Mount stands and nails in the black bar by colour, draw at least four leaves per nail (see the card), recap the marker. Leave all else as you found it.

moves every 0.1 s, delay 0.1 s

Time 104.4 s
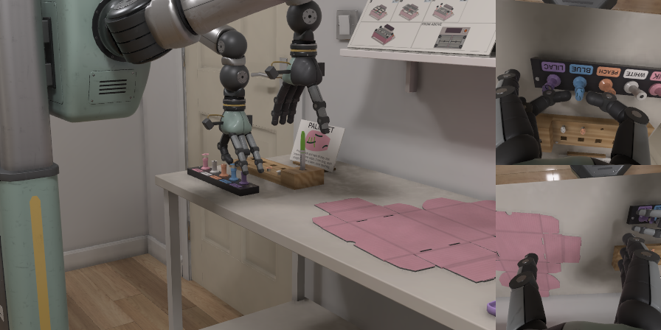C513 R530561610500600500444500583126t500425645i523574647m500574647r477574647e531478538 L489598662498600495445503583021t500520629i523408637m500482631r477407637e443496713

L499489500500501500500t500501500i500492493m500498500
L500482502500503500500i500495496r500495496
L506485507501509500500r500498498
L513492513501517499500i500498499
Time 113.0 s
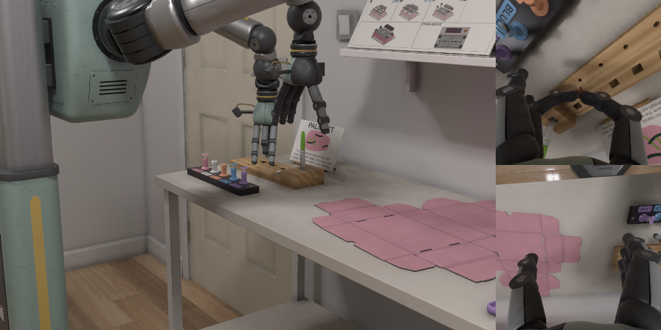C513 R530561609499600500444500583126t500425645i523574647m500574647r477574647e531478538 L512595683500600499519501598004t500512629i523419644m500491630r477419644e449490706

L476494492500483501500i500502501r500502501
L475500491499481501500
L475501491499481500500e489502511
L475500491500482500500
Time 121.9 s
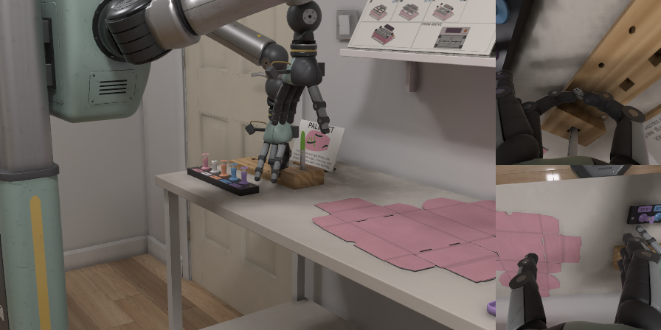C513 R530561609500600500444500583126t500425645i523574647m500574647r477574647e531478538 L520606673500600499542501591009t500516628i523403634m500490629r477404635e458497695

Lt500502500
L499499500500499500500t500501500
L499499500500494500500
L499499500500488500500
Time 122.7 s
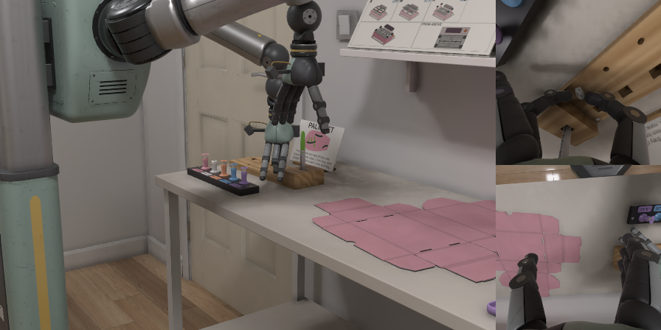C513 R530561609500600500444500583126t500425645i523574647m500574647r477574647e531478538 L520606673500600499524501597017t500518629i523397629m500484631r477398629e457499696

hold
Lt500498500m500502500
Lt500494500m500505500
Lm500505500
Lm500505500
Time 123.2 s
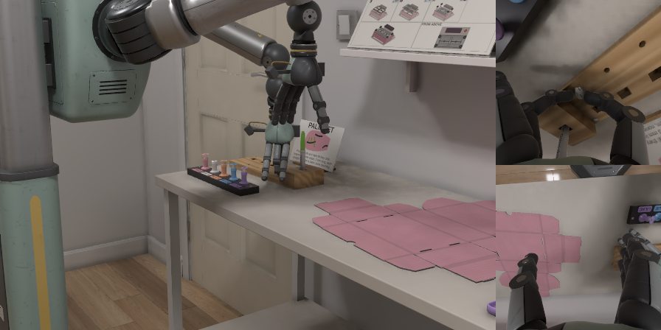C513 R530561609500600500444500583126t500425645i523574647m500574647r477574647e531478538 L520606673500600499522501598012t500515629i523397629m500486631r477398629e458499696

Lt500497500m500505500
Lt500502500m500506500
Lt500501500m500502499
Lt500498498i500502502m500504497r500503502
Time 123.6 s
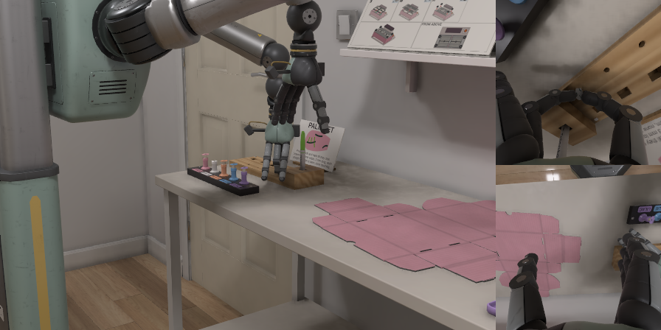C513 R530561609500600500444500583126t500425645i523574647m500574647r477574647e531478538 L520606673500600499522501598006t500514629i523397629m500490632r477398629e458499696

Li500505504r500505505
Lt500496498i500506505r500506505
Lt500497499i500505504m500502499r500506505
Lt500498500i500505504m500502500r500506504
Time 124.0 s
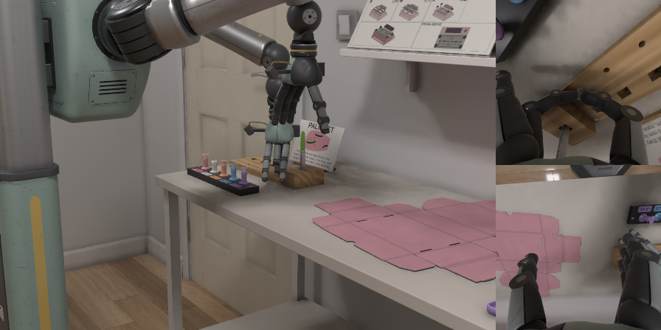C513 R530561609500600500444500583126t500425645i523574647m500574647r477574647e531478538 L520606673500600499522501598004t500513628i523402633m500491630r477403634e458499696

hold
Lr500503502
Lt500498499r500502501
Lm500503499r500502501
L498499500t500497498i500501501m500504498r500504502
L498497500t500496498i500502501r500504502
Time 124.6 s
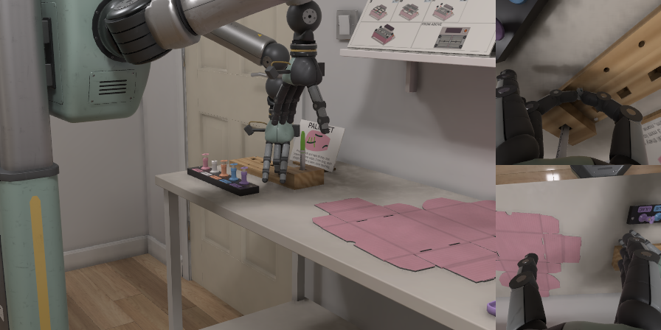C513 R530561609500600500444500583126t500425645i523574647m500574647r477574647e531478538 L520606673500600499522501598004t500513629i523407637m500491630r477409638e458499696

L499493500i500501501m500505498r500503502
L499488500t500497499m500503499r500503502e500490498
L498480500t500498499i500501500r500500501
L497472501500499500500i500498498r500498499
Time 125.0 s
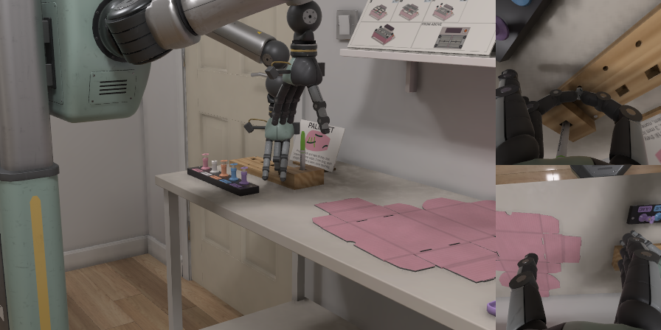C513 R530561610499600500444500583126t500425645i523574647m500574647r477574647e531478538 L520603673500600499522501598004t500512629i523407638m500491631r477413640e457497696

L489472503500494500500i500498498
L478476504500489500500i500501501r500498499
L470485506500485500500
L465495507500483501500
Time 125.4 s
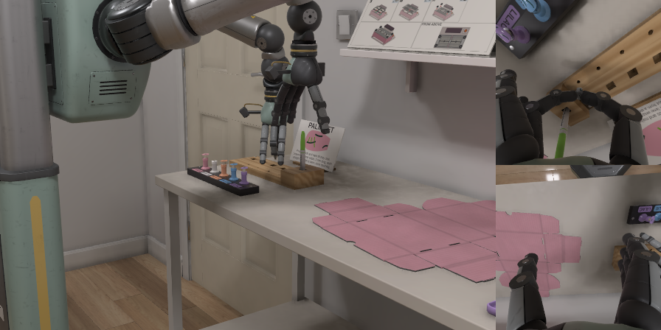C513 R530561609499600500444499583126t500425645i523574647m500574647r477574647e531478538 L516592674500600499513501599004t500512629i523407637m500491631r477411639e453490701

L463500508499482501500i500500499
L463500508499482501500i500498498
L463499507500482501500i500499499
L462499507500481501500i500501501r500500499
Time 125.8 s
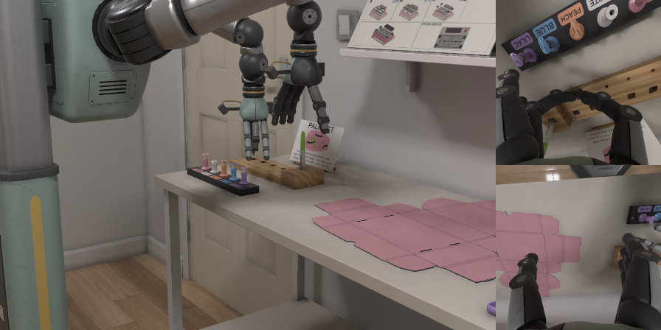C513 R530561610499600500444500583126t500425645i523574647m500574647r477574647e531478538 L501591677500600499487501599004t500512629i523409638m500491631r477410639e442490712

L463500507500482500500e475500519
L463500507499482501500
L465499507499482501500
L469501506500484501500
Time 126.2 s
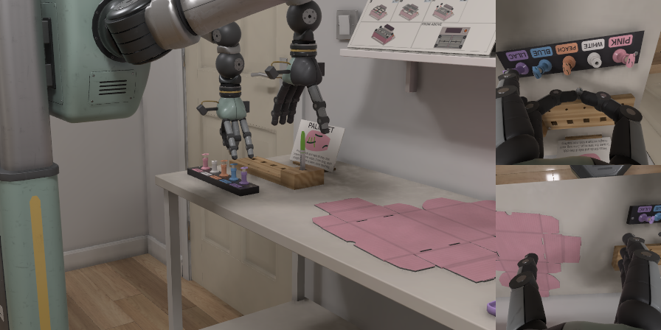C513 R530561610499600500444500583126t500425645i523574647m500574647r477574647e531478538 L485591681499600498460501592004t500512629i523410639m500491631r477411639e431490721

L479507504500490501500
L489512502500495501500
L496509500
L499503499500500500500
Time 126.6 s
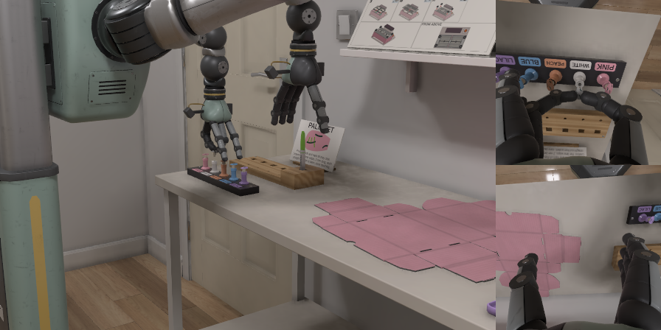C513 R530561610500600500444500583126t500425645i523574647m500574647r477574647e531478538 L476594683499600498445501584004t500512629i523410639m500491631r477410638e424493726

hold
hold
L499500500499500499500
L499502501499500498500
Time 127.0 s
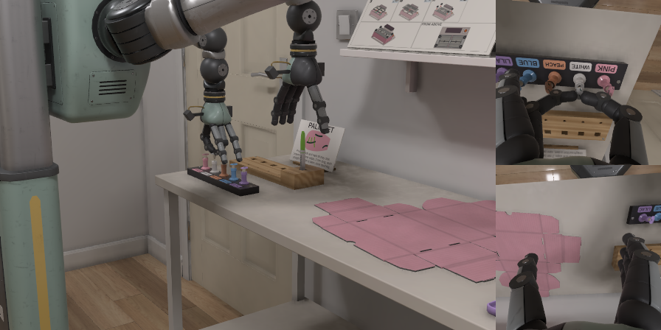C513 R530561610500600500444500583126t500425645i523574647m500574647r477574647e531478538 L476595683498600498445501584004t500512629i523410639m500491631r477410638e424494726

L499504501499500498500
L499505500
hold
hold
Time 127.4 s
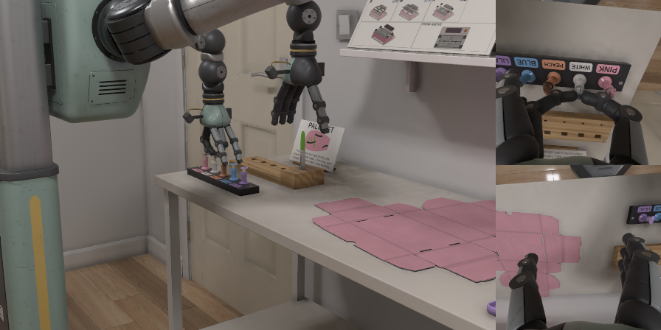C513 R530561610500600500444500583126t500425645i523574647m500574647r477574647e531478538 L476597683501600497445503584004t500512629i523410639m500491631r477410638e423495727

hold
L499504500t500496498i500500499m500506497r500499500
L499508500t500493496i500501501m500510494r500502502
L499510500t500492495i500504503m500513492r500504503
L499512500t500490494i500507504m500516491r500507504
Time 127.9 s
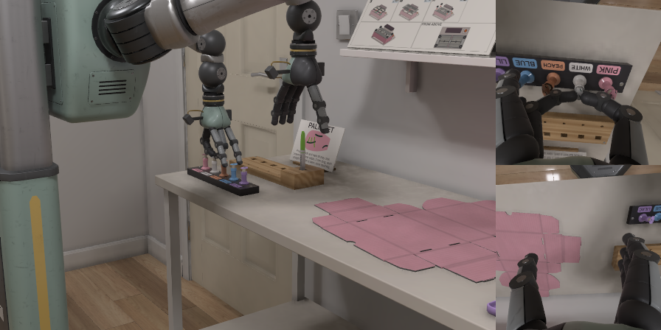C513 R530561610500600500444500583126t500425645i523574647m500574647r477574647e531478538 L476598683501600497445503584004t500512628i523410639m500491630r477410638e423496727

L499512500t500488494i500504502m500519489r500507504
L499510500t500487493i500502501m500521487r500507503
L499506500t500485492i500503502m500524485r500506503
L499502500t500483491i500504502m500526483
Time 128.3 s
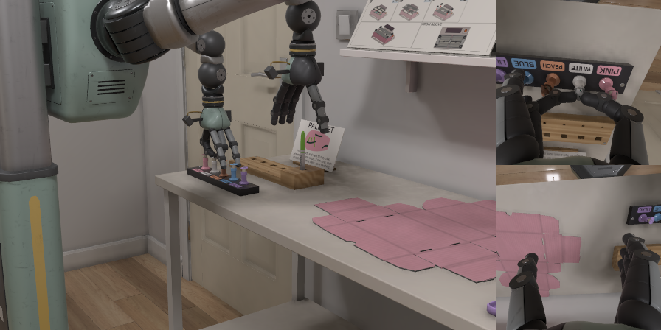C513 R530561609500600500444500583126t500425645i523574647m500574647r477574647e531478538 L476598683501600497445503584005t500513627i523415642m500491629r477418643e423497727

L499498500t500483490i500503501m500527481
L499495500
Lt500482488i500502501m500527479
L499496500
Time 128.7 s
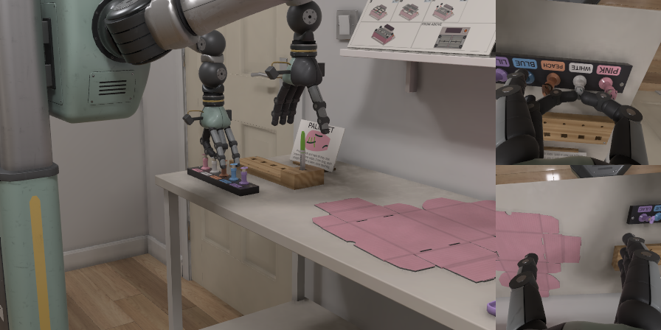C513 R530561610499600500444500583126t500425645i523574647m500574647r477574647e531479538 L476598683500600497445503584004t500512629i523419644m500491631r477421645e423496727

hold
L499497500t500483486i500502501m500527476r500501500
Lt500486490i500501500m500522483
L499498500t500495497m500508495r500499500
Lt500501500i500499500m500500501r500499500
L499499500m500499500
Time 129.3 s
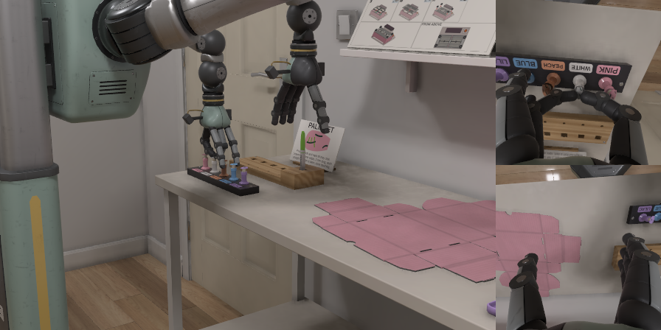C513 R530561610500600500444500583126t500425645i523574647m500574647r477574647e531478538 L476597683501600497445503584003t500512630i523422645m500491632r477422645e423496727

L499500500t500502500i500499500
L499501500m500498500
Lt500504500m500496500
Lt500506499i500492496m500492499r500492496
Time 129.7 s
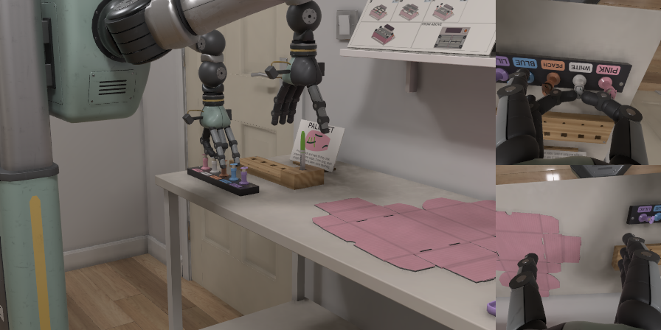C513 R530561610500600500444500583126t500425645i523574647m500574647r477574647e531478538 L476598683501600497445503584006t500514630i523420645m500490632r477421645e423496727

Lt500507499i500485491m500491499r500486492
Lt500504499i500485490m500494499r500482489
Li500488491r500487491
L499500500i500491493r500490492
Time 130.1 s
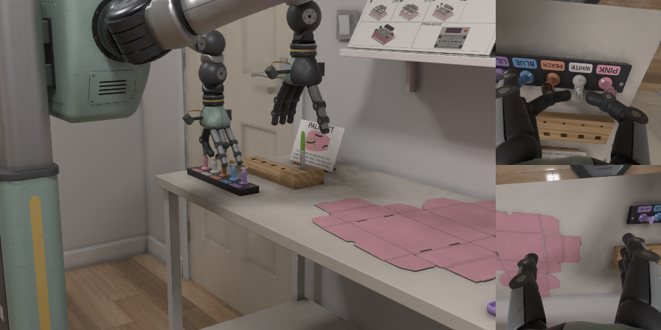C513 R530561610500600500444500583126t500425645i523574647m500574647r477574647e531478538 L476598683501600497445503584020t500520629i523407637m500482631r477406636e423496727

Ri500505498r500505498 Li500493494r500494495
Ri500514493r500514493 Lr500495496
Ri500523487r500523487 Li500497498m500501500
hold
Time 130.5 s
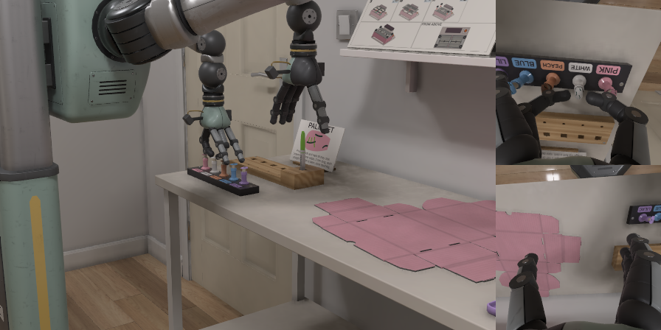C513 R530561610500600500444500583126t500425645i523582643m500574647r477582643e531478538 L476598683501600497445503584021t500520629i523399630m500482631r477398629e423496727

Ri500513491r500513491
Ri500509493r500509493
hold
hold
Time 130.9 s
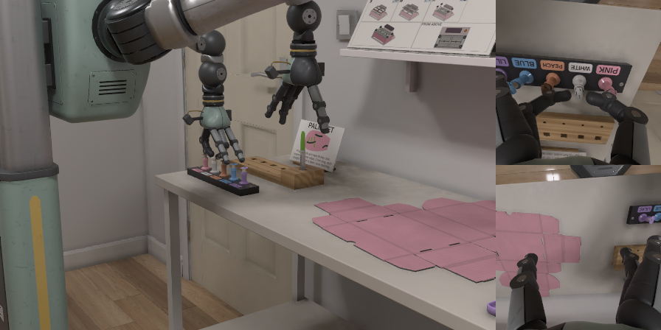C513 R530561610500600500444500583126t500424645i523599632m500574647r477599632e531478538 L476598683501600497445503584020t500520629i523397629m500482631r477397629e423496727

R499500510t500502500m500499500e500493513 L499489499e499491498
R500502521t500505500m500495500e498486524 L499478499
R501503532t500508500m500492500e495480536 L500474500498498497500
R502504541500501500500t500510500m500490500e492477545 L501475501495496493500
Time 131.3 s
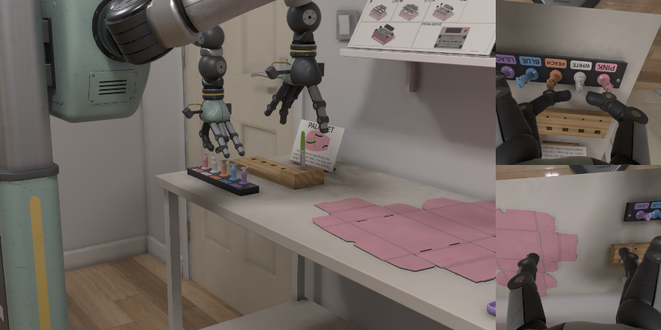C513 R530562616499600500444500583125t500428645i523603629m500570647r477603629e531475542 L476592683501600497445504583020t500520629i523398629m500482631r477397629e422493727

R502503546t500510500m500490500e493485549 L501480501492495489500
R502503548500501499500t500509500m500490500 L502486501491494487500
R503504547t500507499m500489499 L503491501491494486500
R503505546t500506499m500489499 L504491500490493485500
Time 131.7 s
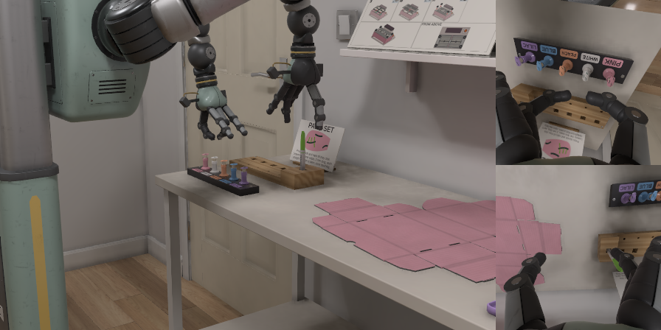C513 R532564636500600499445501583101t500439646i523603629m500557647r477603629e528469563 L478584683518597486440522577020t500520629i523398629m500482631r477397629e408492732

R503505546t500506500m500489500 L504490500490493485500
R503504546t500507500m500490500 L503490500491493486500
R502504544501501499500t500508500m500489500 L503490500491493486500
R502505538t500509500m500489500e483508540 L503491499490494486500
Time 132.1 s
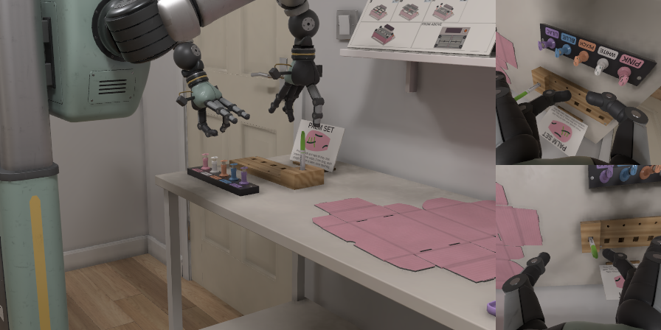C513 R534566657500600499445501584081t500446645i523603629m500544646r477603629e524472584 L480580684540588476440546566020t500520629i523398629m500482631r477397629e390498736

R501510524t500509500m500488500 L504491499490494485500
R501512510t500509500m500488500 L504491499490493485500
R501509500t500509500m500488500 L504490498490493486500
Rt500509500m500494500 L504490498491493486500
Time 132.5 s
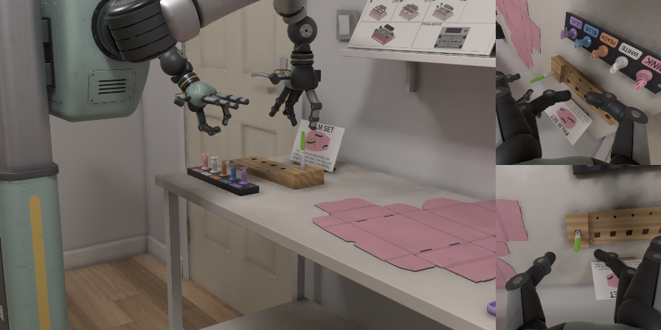C513 R535570666500600499446501584061t500454645i523603629m500532647r477603629e519476596 L482577684558575469445565553020t500520629i523398629m500482631r477397629e373505736

R500500498t500509500m500495500 L504491499491493485500
Rt500510499m500496500 L504492500491493485500
Rt500511499 L504491499490493485500
Rt500512500 L504491499490493485500
